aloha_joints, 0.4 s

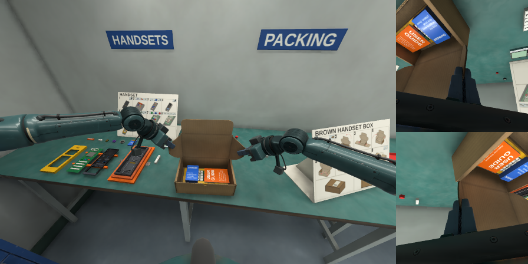R joints 66 58 -74 107 74 -45 6, 539 -171 158, 50 49 -71, -69 73 1, 2. L joints 98 46 -105 101 88 -46 11, 547 129 182, 39 -40 -83, 71 70 -1, 2. Torso joints 365. Base. Camera 118 2 551, 82 2 -57, 3 -100 0
[1.713, 0.811, -1.839, 1.770, 1.529, -0.801, 0.196, 0.02, 1.157, 1.012, -1.292, 1.874, 1.283, -0.781, 0.105, 0.02, 0.365, 0.000, 0.000, 0.000]

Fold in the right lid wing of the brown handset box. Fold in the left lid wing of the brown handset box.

[1.704, 0.667, -1.809, 1.913, 1.070, -1.099, 1.168, 0.00, 1.036, 0.814, -1.197, 2.067, 0.616, -1.262, 1.014, 0.00, 0.365, 0.000, 0.000, 0.000]
